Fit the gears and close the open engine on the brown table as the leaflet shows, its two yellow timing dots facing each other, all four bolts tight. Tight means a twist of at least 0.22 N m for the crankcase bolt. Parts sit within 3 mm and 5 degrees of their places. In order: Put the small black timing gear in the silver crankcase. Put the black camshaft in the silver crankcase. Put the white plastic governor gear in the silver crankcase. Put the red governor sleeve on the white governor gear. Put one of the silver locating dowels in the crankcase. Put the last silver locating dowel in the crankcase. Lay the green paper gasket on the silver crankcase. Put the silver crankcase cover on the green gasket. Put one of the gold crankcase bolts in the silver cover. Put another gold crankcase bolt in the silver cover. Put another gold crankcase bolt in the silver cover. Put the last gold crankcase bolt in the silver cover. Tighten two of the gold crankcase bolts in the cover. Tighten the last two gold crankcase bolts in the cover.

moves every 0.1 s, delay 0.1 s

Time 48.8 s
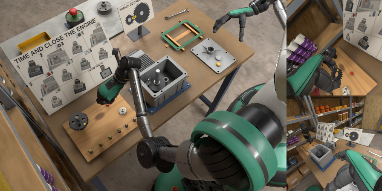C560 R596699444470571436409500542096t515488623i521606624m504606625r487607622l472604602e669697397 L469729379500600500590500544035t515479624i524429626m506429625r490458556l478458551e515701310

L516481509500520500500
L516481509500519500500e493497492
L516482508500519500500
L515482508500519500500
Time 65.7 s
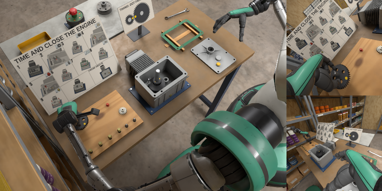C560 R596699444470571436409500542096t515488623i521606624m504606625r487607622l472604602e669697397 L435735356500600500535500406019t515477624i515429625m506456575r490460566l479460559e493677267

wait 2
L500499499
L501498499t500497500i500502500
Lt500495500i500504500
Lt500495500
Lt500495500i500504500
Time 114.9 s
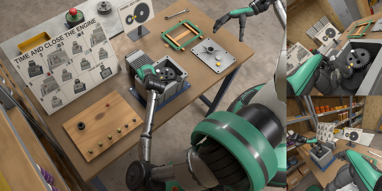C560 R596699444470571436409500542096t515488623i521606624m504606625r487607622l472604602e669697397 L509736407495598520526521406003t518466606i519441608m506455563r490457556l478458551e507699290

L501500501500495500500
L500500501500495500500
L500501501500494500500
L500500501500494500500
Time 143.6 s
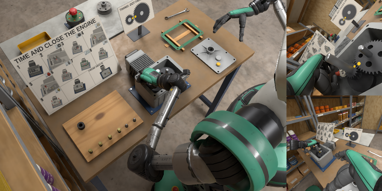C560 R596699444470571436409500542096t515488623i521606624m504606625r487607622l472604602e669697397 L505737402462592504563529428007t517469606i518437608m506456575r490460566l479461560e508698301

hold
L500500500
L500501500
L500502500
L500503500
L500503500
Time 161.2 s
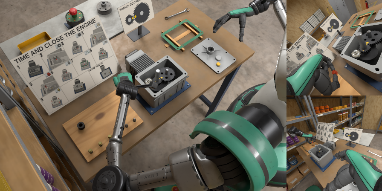C560 R596699444470571436409500542096t515488623i521606624m504606625r487607622l472604602e669697397 L491728393498600509521509403004t518467607i518442608m506455563r490458556l478458551e488674283

L540503529m500501503r500500502l501501502
L534507524r500501503l501501503
L526509519t499499499m500500503
L517509512
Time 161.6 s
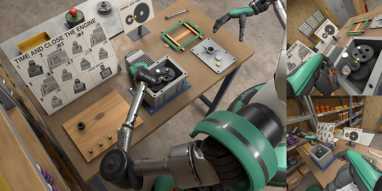C560 R596699444470571436409500542096t515488623i521606624m504606625r487607622l472604602e669697397 L504729403498600508521508403004t517468606i519442608m506456565r490458558l479459553e490680292

L510507507
L505504503
hold
hold
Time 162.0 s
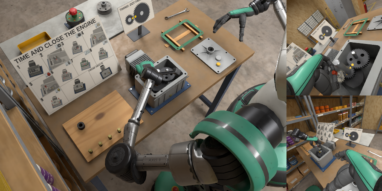C560 R596699444470571436409500542096t515488623i521606624m504606625r487607622l472604602e669697397 L509732407498600508521509403005t517468606i519442608m506456567r490459559l479459554e493683297

hold
L499501500
L499502500
L499503500
L499504499
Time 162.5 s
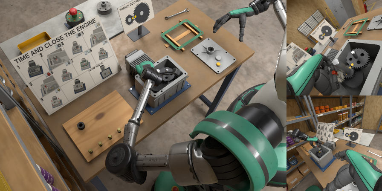C560 R596699444470571436409500542096t515488623i521606624m504606625r487607622l472604602e669697397 L509733407498600509521509403005t517468606i519442608m506456567r490459559l479459554e493683297

L499505499
L499505500
L500504501
L500502500
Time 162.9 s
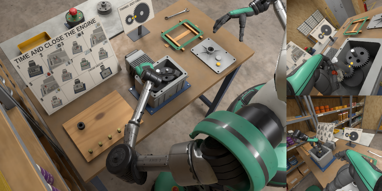C560 R596699444470571436409500542096t515488623i521606624m504606625r487607622l472604602e669697397 L509735407498600508521509403005t517468606i519442608m506456567r490459559l479459554e493684297

hold
hold
L500500500
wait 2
L500500500
L500501500
hold
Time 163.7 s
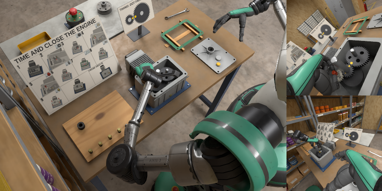C560 R596699444470571436409500542096t515488623i521606624m504606625r487607622l472604602e669697397 L509735407498600509521509403005t517468606i519442608m506456567r490459559l479459554e494684297

L500501500
L500501500
L500502500
L500502499
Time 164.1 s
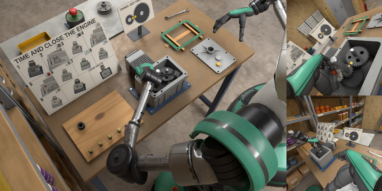C560 R596699444470571436409500542096t515488623i521606624m504606625r487607622l472604602e669697397 L509736407498600509521509403005t517468606i519442608m506456567r490459559l479459554e494684297

L500502499
L500503499
L500499500t501499499i500502499m500501501r500500501l500501501
hold
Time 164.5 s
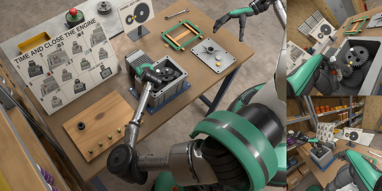C560 R596699444470571436409500542096t515488623i521606624m504606625r487607622l472604602e669697397 L509736407498600508521509403004t517468606i519441608m506456567r490459560l479460554e494684297

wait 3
L500500500
hold
L500500499
L500500499
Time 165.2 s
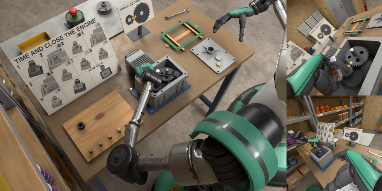C560 R596699444470571436409500542096t515488623i521606624m504606625r487607622l472604602e669697397 L509736407498600508521509403004t518468606i518442608m506457568r490459560l479460555e494684297

L500501499
hold
hold
hold
L499501500t500498500i501504499
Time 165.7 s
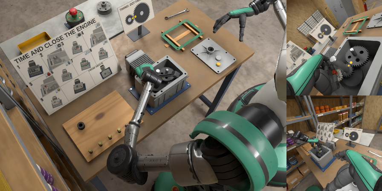C560 R596699444470571436409500542096t515488623i521606624m504606625r487607622l472604602e669697397 L509736407498600509521509403004t518468606i518441608m506457568r490459560l479460555e494684296

Lm500499499r500500499l500499499
L500501500t500497499i501505498m500499498r500499498
L501499500m500499498l500499498
L501499500m500500498r500499498
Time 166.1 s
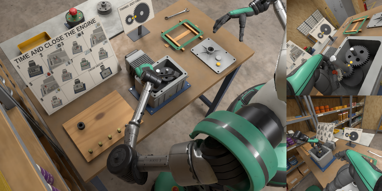C560 R596699444470571436409500542096t515488623i521606624m504606625r487607622l472604602e669697397 L509736407498600508521509403004t518467607i519441608m506455566r490458559l478459553e494684297

hold
L501500499
hold
hold
L501501500t500497498m500499499r499500499l500499499
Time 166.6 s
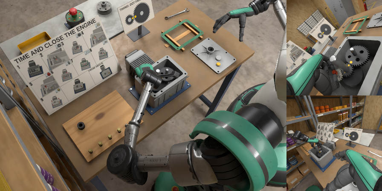C560 R596699444470571436409500542096t515488623i521606624m504606625r487607622l472604602e669697397 L509737407498600509521509403004t518467606i519441608m506456565r490457558l478459553e494684296

Lm500499498
Lr500499499
Lr500499499
hold
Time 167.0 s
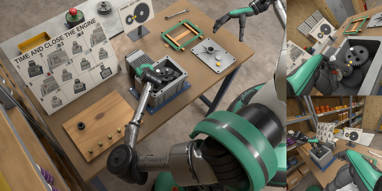C560 R596699444470571436409500542096t515488623i521606624m504606625r487607622l472604602e669697397 L509737407498600509521509403004t517467606i519441608m506455563r490457557l478458552e494684296

hold
L500500500
hold
hold
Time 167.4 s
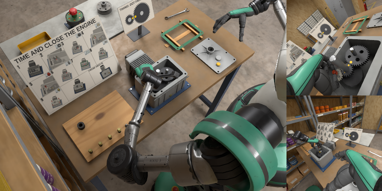C560 R596699444470571436409500542096t515488623i521606624m504606625r487607622l472604602e669697397 L509737407498600508521509403004t517467606i519441608m506455563r490457556l478458552e494684296

L500500500
L500501500
L500502500
L500502500
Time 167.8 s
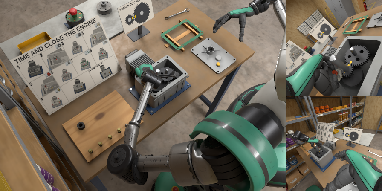C560 R596699444470571436409500542096t515488623i521606624m504606625r487607622l472604602e669697397 L509737407498600508521509403004t518467606i519441608m506455563r490457556l478458552e494684296

hold
L500501500
hold
hold
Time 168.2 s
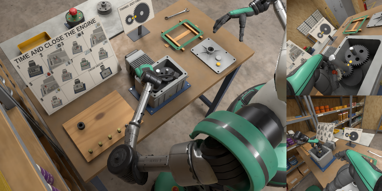C560 R596699444470571436409500542096t515488623i521606624m504606625r487607622l472604602e669697397 L509738407498600508521509403004t518467606i519441608m506455563r490457556l478458552e494685296

hold
Lt500498499i500503499
Lt500499500i500501500
Lt500501500i500499500
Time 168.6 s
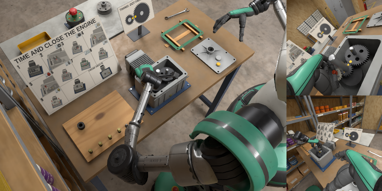C560 R596699444470571436409500542096t515488623i521606624m504606625r487607622l472604602e669697397 L509738407498600508521509403004t518467607i519441608m506455563r490457556l478458552e494685296

Lt500502500i500498500
Lt500503500i500497500
Lt500503500i500496500
Lt500501500
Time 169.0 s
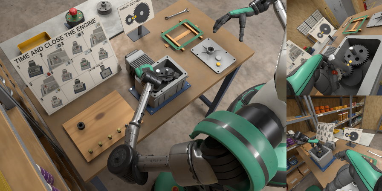C560 R596699444470571436409500542096t515488623i521606624m504606625r487607622l472604602e669697397 L509738407498600509521509403007t518469607i519440608m506455563r490457556l478458552e494685296

Li499496500
L499499500
L499498500
L499495501i500497501
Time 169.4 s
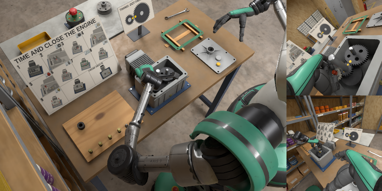C560 R596699444470571436409499542096t515488623i521606624m504606625r487607622l472604602e669697397 L509738407498600509521509403009t518470607i518438608m506455563r490457556l478458552e494685296

L499491501
L499485500i500498501
L500477500m500501503r500501502l500501502
L500470500i500501500m500501506r500501504l500501503
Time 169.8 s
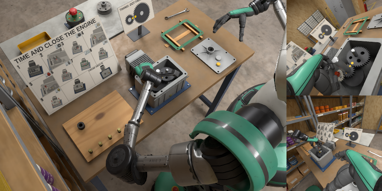C560 R596699444470571436409500542096t515488623i521606624m504606625r487607622l472604602e669697397 L508733407498600509521509403010t518470607i518435609m506455563r490457556l478458552e493684296

L500469500i499501499m500500506r500502506l501502505
L500473499m500500506r500500504l501501503
L500479500m500501505r500500502
L500487500m500500502r500500502l500500502
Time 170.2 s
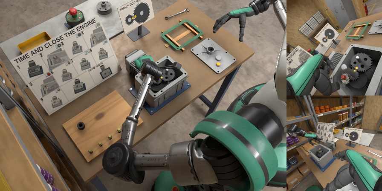C560 R596699444470571436409500542096t515488623i521606624m504606625r487607622l472604602e669697397 L509722407498600509521509403009t518470607i518436608m506456571r490458562l478460556e491680297

Lm500500502r500500502
Lr500500502
Ll501500501
Lr500501501
hold
Lt500502503i499498505
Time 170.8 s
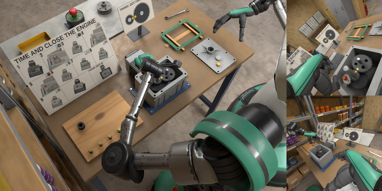C560 R596699444470571436409500542096t515488623i521606624m504606625r487607622l472604602e669697397 L509719407498600508521509403009t518470607i518436608m507456574r490459565l479460559e491679297

Lt501510512i498487514
Lt501523517i497471516
Lt500532513i499468510r500500501l500501501
Lt498530504i500475501r500501501
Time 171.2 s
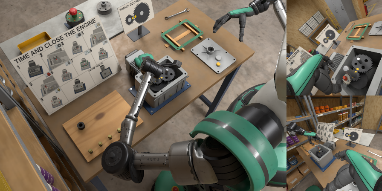C560 R596699444470571436409500542096t515488623i521606624m504606625r487607622l472604602e669697397 L509719407498600509521509403047t518493624i514406626m507456574r490459565l479461559e491679297

Lt497519499
hold
hold
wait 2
L498494496501498499500t500499501i500502501
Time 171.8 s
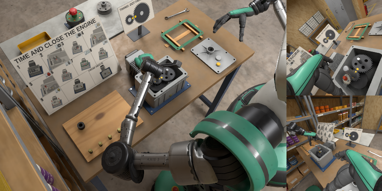C560 R596699444470571436409500542096t515488623i521606624m504606625r487607622l472604602e669697397 L509719407498600509521509403071t515512623i515396624m507456574r490460566l479461560e491679297

L496488492503497499500t500493501i500507501
L492482483507496498500t500488501i500512501
L488480474510494496500t500486501i500513500
L483484462512493495500i500511500
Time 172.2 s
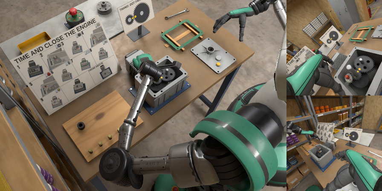C560 R596699444470571436409500542096t515488623i521606624m504606625r487607622l472604602e669697397 L507714403500599515526515405058t515504624i515407626m507456574r490460566l479461560e490678292

L480491455513492496500i500511500e497475435
L479498453513492496500t499497498i500512500
L480503456512493496500t500492500i500511500
L484515463508494493500t500488500i500512500
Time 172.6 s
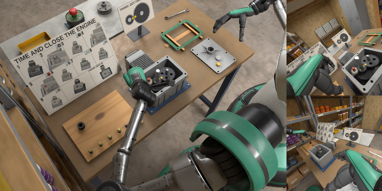C560 R596699444470571436409499542096t515488623i521606624m504606625r487607622l472604602e669697397 L499711386502594533537530412041t515495624i515422626m507456574r490460566l479461560e489669268

L487525471503494491500t500488500i500511500
L488536478498494487500t500490500i500506500
L488542481495493485500t500490500i500504500
L488545480493493483500t500490500
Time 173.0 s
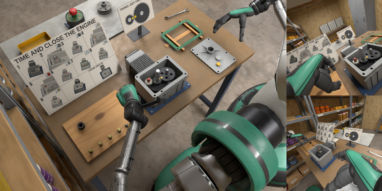C560 R596699444470571436409499542096t515488623i521606624m504606625r487607622l472604602e669697397 L494721374512592537549527417021t515481624i515433626m507456574r490460566l479461560e492661255

L487543478493492482500t500498500i500505499r500500499
L486536476493492484500t500499500i500501500r500499500
L487528476494493487500t500499500i500501500
L490518481496495491500t501494499i501504499m500500499r500500499l500500499
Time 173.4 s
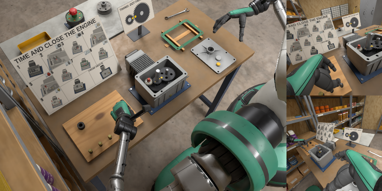C560 R596699444470571436409500542096t515488623i521606624m504606625r487607622l472604602e669697397 L490738365530590531561507421014t515475625i515436625m507456574r490460566l479461560e492661254

L493511487498497494500t500497500i500499500m500500501r500501500l501500500
L496505493499498497500m500500501
Lr500500501
hold
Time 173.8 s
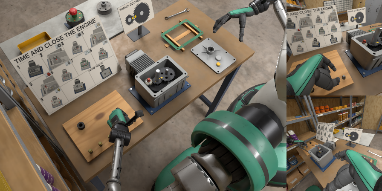C560 R596699444470571436409500542096t515488623i521606624m504606625r487607622l472604602e669697397 L488742360536588531565500424012t515472625i515435625m507456575r490460566l479461560e492659253

hold
L502502502
L505505504500501500500
L509511506
L511515508
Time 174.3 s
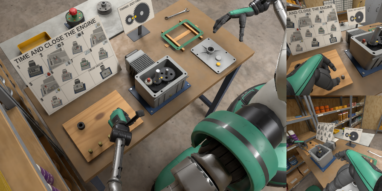C560 R596699444470571436409500542096t515488623i521606624m504606625r487607622l472604602e669697397 L489743361536588530564500424012t515472625i515435625m507456575r490460566l479461560e492660253

L511517509
L509516507
L506514504
L503510502
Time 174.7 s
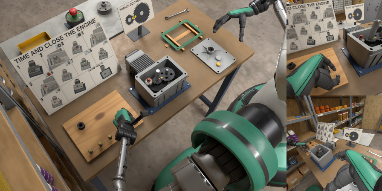C560 R596699444470571436409500542096t515488623i521606624m504606625r487607622l472604602e669697397 L493751365536588530564500423012t515472625i515435625m507456575r490460566l479461560e494669256

L500507501
L500504500
hold
hold
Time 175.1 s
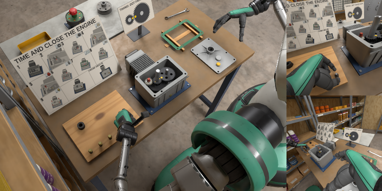C560 R596699444470571436409500542096t515488623i521606624m504606625r487607622l472604602e669697397 L493753365536588530564500423012t515472625i515435625m507456575r490460566l479461560e494670257

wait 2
Lt500496500i500503500
Lt500494500i500505500
Lt500494500i500505500
Lt500495500i501506500
Lt500495500i501506500
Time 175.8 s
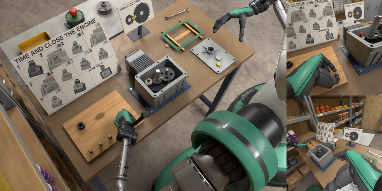C560 R596699444470571436409500542096t515488623i521606624m504606625r487607622l472604602e669697397 L493753365536588530564500424003t515466625i515440626m507456575r490460566l479461560e494670257

Lt500495500i501506500
Lt500495500i501506500
L501500500t500496498i500505498m500500499r500500499
Lt500492497i501509496m500500497r500500497l500500498
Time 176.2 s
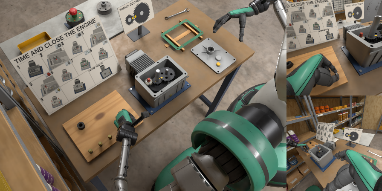C560 R596699444470571436409500542096t515488623i521606624m504606625r487607622l472604602e669697397 L493752365536588530564500424000t515463625i516444627m507456575r490460566l479461560e494670257

Lt500491496l500500497
Lt501490497i502510497m500500497r500500497
Lm500500497r500500497l501500497
Lm500500497r500500497
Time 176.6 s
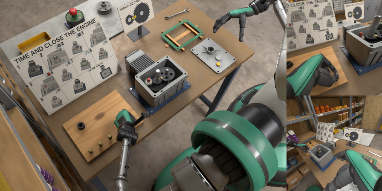C560 R596699444470571436409500542096t515488623i521606624m504606625r487607622l472604602e669697397 L493753365536588530564500424000t515463624i516444626m507456571r490460563l479461557e495670257

Lm500500497r500500497l501499498
Lm500500497r500500497l500500498
hold
L500499500i501510496m500500497r500499497l500500498
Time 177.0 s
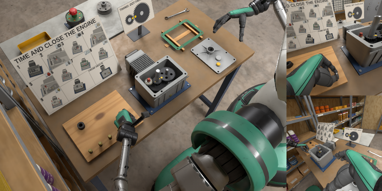C560 R596699444470571436409500542096t515488623i521606624m504606625r487607622l472604602e669697397 L493753365536588530564500424000t515462624i517445626m507456567r490460559l479461554e495670257

L500498500
L500495500m500500497l500499499
L500491500
L501485500t502492498i502508498m500499498r499498499l500499499
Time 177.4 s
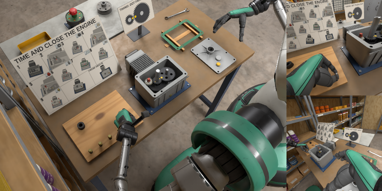C560 R596699444470571436409500542096t515488623i521606624m504606625r487607622l472604602e669697397 L493751365536588530564500424000t515463624i516445626m507456564r490459557l479460552e494669256

L503477502t502495498i501505498m500500501r499498500l500499500
L506467505m500500503r500499502l500499501
L510458508l500500502
L514453511t500495499m500500503r500501502
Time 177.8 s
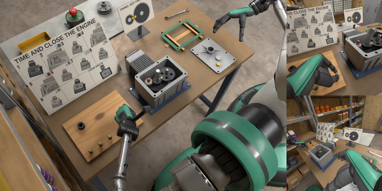C560 R596699444470571436409500542096t515488623i521606624m504606625r487607622l472604602e669697397 L495741366536588530565500424000t516463624i516444626m507456565r490458558l478459552e493665255

L518452514t500494499i501506499l501501501
L522458518t500493498i501507498m500500501
L528468522t501492498i501508498m500500499r500499500e496511515
L534480528500500500500t501491498i501509497m500500498r500499499l500499499e498526524
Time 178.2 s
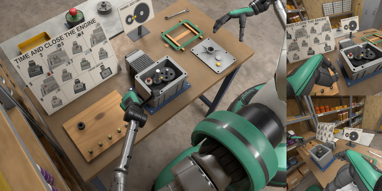C560 R596699444470571436409500542096t515488623i521606624m504606625r487607622l472604602e669697397 L503723372536588530565500424000t515463624i516445626m507456567r490459559l479460554e492661255

L541492533t501492498i501508497m500500498r500499498e502540534
L541502532t501493498e507544537
L535508527t501495498i501505498r499500500e509537533
L525509519m500500501r500501501l500500501
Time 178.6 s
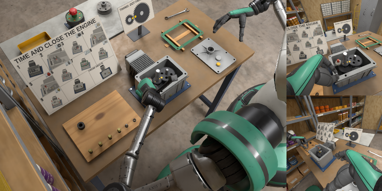C560 R596699444470571436409500542096t515488623i521606624m504606625r487607622l472604602e669697397 L518721385536588530565500424000t515463625i516445626m507456565r490458558l478459553e492675267

L515507512m500500502r500501502
L507505506l501501502
hold
hold
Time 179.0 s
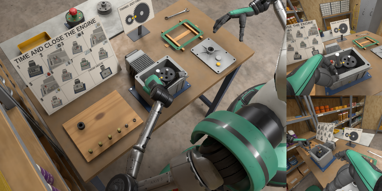C560 R596699444470571436409500542096t515488623i521606624m504606625r487607622l472604602e669697397 L523723390536588530565500424000t516463624i516444626m507456567r490459560l479460555e495683275

hold
L500501499501499500500
L500503499501499499500
L499504499501500499500
L499505499501500498500
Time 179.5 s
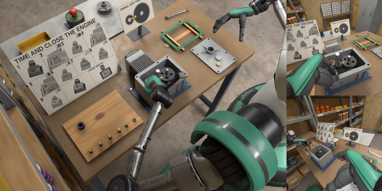C560 R596699444470571436409500542096t515488623i521606624m504606625r487607622l472604602e669697397 L523724390536588531565500424000t516463624i516444626m507456567r490459560l479460555e495683274

L499505498502500498500
L499506498502500498500
L499505499
L499504500501500499500
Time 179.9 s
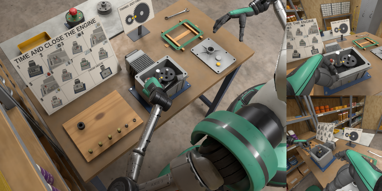C560 R596699444470571436409500542096t515488623i521606624m504606625r487607622l472604602e669697397 L523726389538586533565500424000t516463624i516444626m507456567r490459560l479460555e495683272

L500503500
hold
L500502500
hold
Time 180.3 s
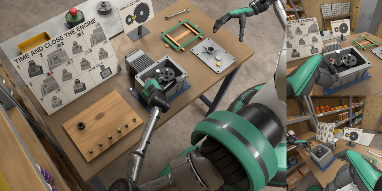C560 R596699444470571436409500542096t515488623i521606624m504606625r487607622l472604602e669697397 L523728389539586534565500424000t516463624i516444626m507456567r490459560l479460555e496683272

L500501500
L500501500
hold
L500501500
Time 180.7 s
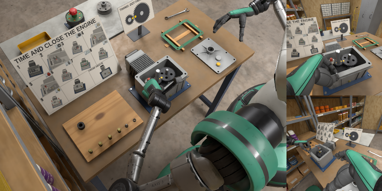C560 R596699444470571436409500542096t515488623i521606624m504606625r487607622l472604602e669697397 L523728389539586534565500424000t516463624i516444626m507456567r490459560l479460555e496683272

hold
hold
hold
hold
L500500500
